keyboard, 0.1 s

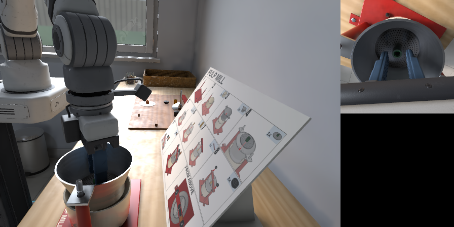R -120 234 296, 0 100 0, 57 0 -82, 30. Base. Camera 1202, 2 36 93, 100 -6 0

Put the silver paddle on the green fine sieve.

> d1 r18 w3
